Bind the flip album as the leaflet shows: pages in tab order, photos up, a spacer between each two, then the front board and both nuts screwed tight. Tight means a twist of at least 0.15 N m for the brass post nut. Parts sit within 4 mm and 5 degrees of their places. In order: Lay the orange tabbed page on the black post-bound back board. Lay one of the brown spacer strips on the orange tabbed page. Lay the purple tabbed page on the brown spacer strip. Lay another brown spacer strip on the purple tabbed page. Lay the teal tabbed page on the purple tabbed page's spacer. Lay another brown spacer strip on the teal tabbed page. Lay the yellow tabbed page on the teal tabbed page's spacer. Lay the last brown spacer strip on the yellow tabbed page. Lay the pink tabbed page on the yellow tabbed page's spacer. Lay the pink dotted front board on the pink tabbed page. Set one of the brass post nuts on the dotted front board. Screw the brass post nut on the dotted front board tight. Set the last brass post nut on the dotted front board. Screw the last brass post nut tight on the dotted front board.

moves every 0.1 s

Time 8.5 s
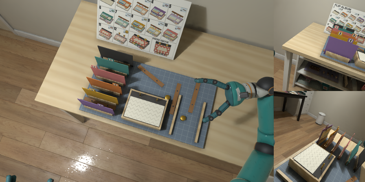C572 R557691301402506480479460589126t500425646i512574647m488574647e632737261 L409698232507508599598480494126t500575645i512426647m488426647e413742119

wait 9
Rt500501500i500499500m500499500 Lt500499500i500501500m500501500
R500499500t500509500i500491500m500491500 L500499500t500491500i500509500m500509500
R500497500t500512500i500488500m500488500 L500497500t500488500i500512500m500512500
Rt500511500i500489500m500489500 Lt500489500i500511500m500511500
Rt500508499i500490499m500490499 Lt500492500i500511500m500511500
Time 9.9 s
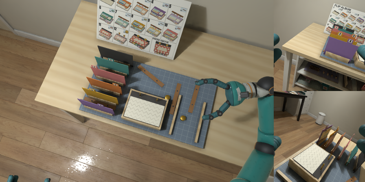C572 R557690301402507480479460589108t500437646i512562647m488562647e632736261 L409697232507508599598480494109t500564646i512438647m488438647e413742119

Rt500506500i500489500m500489500 Lt500493500i500511500m500511500
Rt500506500i500489500m500489500 Lt500494500i500511500m500511500
Rt500506500i500488500m500488500 Lt500494500i500511500m500511500
Rt500507500i500489500m500489500 Lt500494500i500511500m500511500
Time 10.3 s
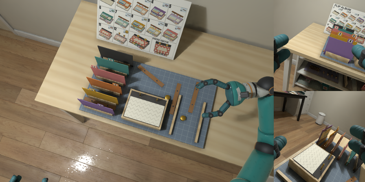C572 R557690301402507480479460589088t500444646i512549647m488549647e632736261 L409697232507508599598480494088t500556646i512451647m488451647e413742119

R500497500t500508500i500489500m500489500 L500497500t500493500i500511500m500511500
R500490499t500509500i500488500m500488500e496494502 L500490499t500492500i500511500m500511500e500496504
R500482499501500500500t500509500i500488500m500488500e493488502 L500482499501500500500t500491500i500512500m500512500e501491506
R500476499t500509500i500488500m500488500e494481502 L500477499t500491500i500512500m500512500e500485506
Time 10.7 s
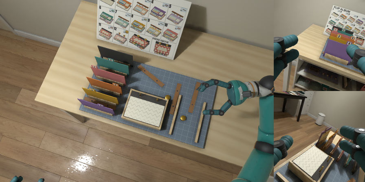C572 R557687301402506480479460589067t500453646i512537647m488537647e631734262 L409694232507507599598480494069t500548646i512462647m488462647e412740121

R501472499t500508500i500488500m500488500e496478503 L501472499t500491500i500512500m500512500e496480506
R501474499500500500500t500511500i500487500m500487500e496478501 L501474499500500501500t500490500i500513500m500513500e497480505
R500476500501500501500t500512500i500493500m500493500e496478500 L500476500t500489500i500511500m500511500e499480503
R500477500t500512500i500494500m500494500e497478498 L500478500501500500500t500488500i500506500m500506500e501481502
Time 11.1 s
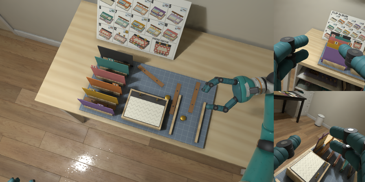C572 R557674301402506480479459589038t500466646i512522647m488522647e629724262 L409681232507506600598481494040t500535646i512478647m488478647e411731123

R501478499t500513500i500496500m500496500e497478498 L500478499t500487499i500504499m500504499e501481501
R501480499t500502499i500498499m500498499e497479497 L500479499t500493499e501481501
R500480499t500504499i500495499m500495499e497478497 L500480499t500497499i500504499m500504499e502481501
R500480500t500504498i500495498m500495498e496477496 L500480499t500497499i500505499m500505499e502481500
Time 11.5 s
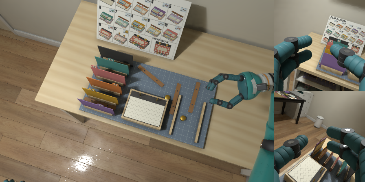C572 R557664300402506480479458588026t500475645i512518646m488518646e628714261 L409671232508505600598481494025t500524645i512482646m488482646e412723123

R500480500t500505500i500500501m500500501e496477496 L500480499t500496500i500500501m500500501e502480500
R500482500i500502501m500502501e496477495 L500482500i500498501m500498501e502480500
R500486501t500503501e495479494 L499486501499500500500t500501500i500498500m500498500e503481499
R499493503499500499500t500502499i500498499m500498499e494482492 L499493502498500500500t500498500i500499500m500499500e504484497
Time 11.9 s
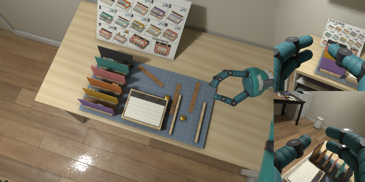C572 R557656300402506480479458588020t500480645i512517647m488517647e626705259 L409663232508506600598481493021t500521645i512483647m488483647e413715123

R498502504498500499500t500501500i500501500m500501500e495491495 L499501503498499499500e503490497
R498506503i500501500m500501500e498500498 L499505503498499499500
R499504501499501499500t500500501i500501500m500501500e500503500
hold
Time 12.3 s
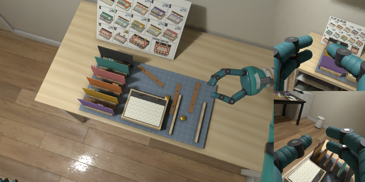C572 R557658302402506480479461590019t500481645i512517647m488517647e624703258 L408665233507508599598479495020t500519645i512482647m488482647e414712122

R501496499501500500500
hold
B501502498
R500498499 B504505493
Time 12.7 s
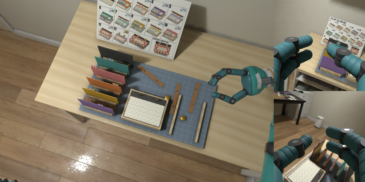C572 R557657301402506480479460589019t500481646i512517646m488517646e624703258 L409664233507508599598480495020t500519645i512482647m488482647e413712123

B507509486
L498500500 B510514480
B513518475
B517521469
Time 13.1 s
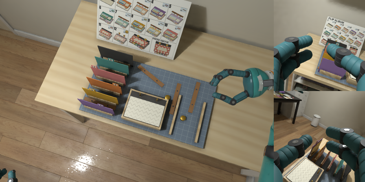C572 R557657301401506485484460590019t500481646i512517646m488517646e622703254 L406664241513508599597480489020t500519645i512482647m488482647e404712131

B520524464
B522527460
B523530456
B525533452
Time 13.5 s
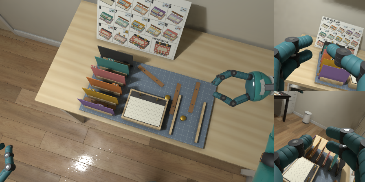C572 R559657301400506497495460592019t500481646i512517646m488517646e617703247 L401664260524508597595480478020t500519645i512482647m488482647e386712150

B527534450
B529535448
B530536446
B530537445
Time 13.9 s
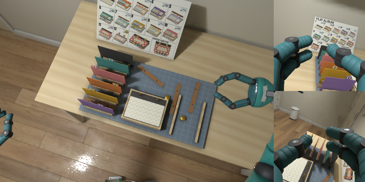C572 R560657301401506513509460591019t500481646i512517646m488517646e609703238 L397664285539508592591480463020t500519645i512482647m488482647e366712179

B529537446
B529536447
B529535448
B527534449
